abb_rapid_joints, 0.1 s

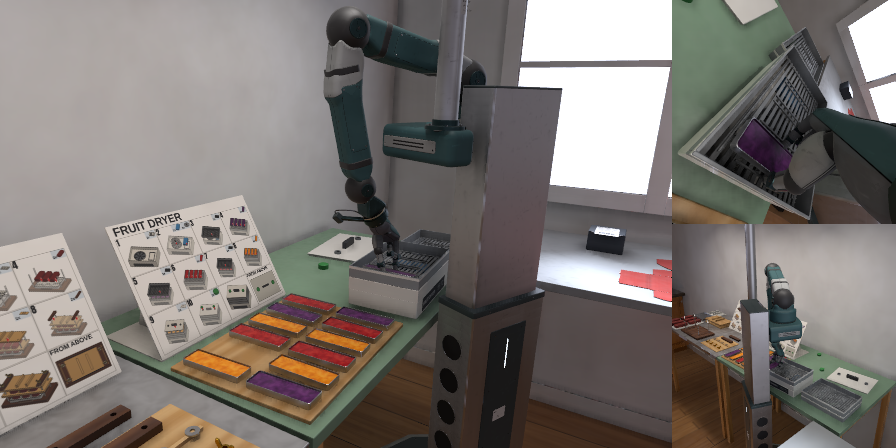R joints -82 67 126 19 147, 80 192 107, -32 6 -95, 31 -94 -16, 27, tips 15 17 124, 15 75 125, 6 45 63. Torso joints 948. Base. Camera -853 974 548, 81 -53 -26, -54 -84 2
MoveAbsJ [-82.2,66.9,126.0,18.7,147.1], vmax, fine, tool0;
g_MoveTo 27.2;
Set_thumb [15.4,17.5,124.4];
Set_index [14.9,74.7,125.2];
Set_middle [6.1,44.7,62.7];
Set_torso [948.1];
Set_base [0.0,0.0,0.0];

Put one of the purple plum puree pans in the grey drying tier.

g_MoveTo 30.3;
Set_thumb [15.4,14.4,124.4];
Set_index [15.5,77.7,125.2];
Set_middle [6.1,44.8,62.6];
